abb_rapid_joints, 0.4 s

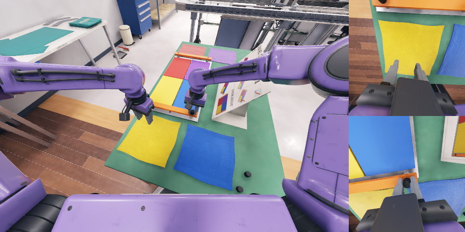R joints 134 12 35 96 -24 -64 80, 508 -98 69, 0 0 -100, -30 -96 0, 21. L joints 141 37 50 119 -33 -83 60, 410 129 142, 0 0 -100, -43 -90 0, 44. Torso joints 655. Base. Head 0 54. Camera 123 0 561, 58 0 -81, 0 -100 0
T_ROB_R: MoveAbsJ [133.8,12.1,35.4,96.4,-23.8,-63.9,80.4], vmax, fine, tool0;
T_ROB_R: g_MoveTo 20.8;
T_ROB_L: MoveAbsJ [141.1,36.7,50.3,119.4,-32.6,-82.7,60.4], vmax, fine, tool0;
T_ROB_L: g_MoveTo 43.8;
Set_torso [655.2];
Set_base [0.0,0.0,0.0];
Set_head [0.1,54.3];

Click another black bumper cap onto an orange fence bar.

T_ROB_R: MoveAbsJ [133.8,12.1,35.4,96.4,-23.8,-63.8,80.4], vmax, fine, tool0;
T_ROB_R: g_MoveTo 43.8;
T_ROB_L: MoveAbsJ [141.0,36.6,50.3,119.4,-32.7,-82.7,60.4], vmax, fine, tool0;
